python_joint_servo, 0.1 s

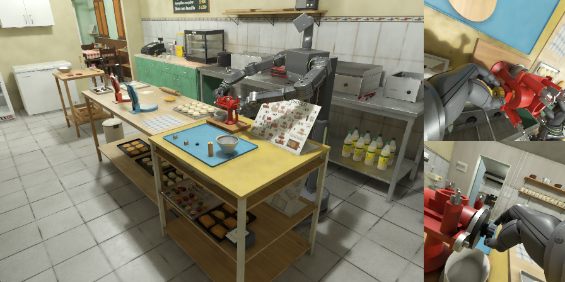R joints 57 51 -71 82 127 -15 -37, 639 -176 171, 27 56 -78, 80 32 51, 16, tips 13 20 104, 13 59 105, 6 38 53, -9 36 47, -18 35 43. L joints 72 39 -91 82 123 -41 104, 564 28 168, -1 -100 -5, -18 -5 98, 25, tips 14 -20 105, 20 -57 105, 6 -58 105, -8 -34 55, -18 -32 50. Torso joints 849. Base. Camera 1284 1709 765, -27 -87 -42, -95 31 -3
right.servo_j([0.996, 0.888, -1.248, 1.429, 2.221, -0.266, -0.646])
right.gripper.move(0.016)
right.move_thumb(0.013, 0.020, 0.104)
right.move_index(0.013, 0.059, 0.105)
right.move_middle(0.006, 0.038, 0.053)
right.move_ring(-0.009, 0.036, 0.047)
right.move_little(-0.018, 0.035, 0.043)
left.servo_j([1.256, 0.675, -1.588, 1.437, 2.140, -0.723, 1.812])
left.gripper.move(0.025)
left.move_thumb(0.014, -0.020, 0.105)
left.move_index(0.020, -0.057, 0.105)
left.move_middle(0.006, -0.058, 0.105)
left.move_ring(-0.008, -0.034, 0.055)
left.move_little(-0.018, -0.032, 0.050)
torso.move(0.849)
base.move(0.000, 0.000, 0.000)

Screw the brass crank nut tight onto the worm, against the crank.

right.servo_j([0.997, 0.889, -1.249, 1.431, 2.220, -0.265, -0.644])
right.gripper.move(0.000)
right.move_thumb(0.018, 0.057, 0.087)
right.move_index(0.019, 0.021, 0.085)
right.move_little(-0.018, 0.035, 0.042)
left.servo_j([1.257, 0.677, -1.589, 1.443, 2.138, -0.722, 1.815])
left.gripper.move(0.022)
left.move_thumb(0.012, -0.021, 0.105)
left.move_index(0.020, -0.053, 0.105)
left.move_middle(0.006, -0.057, 0.105)
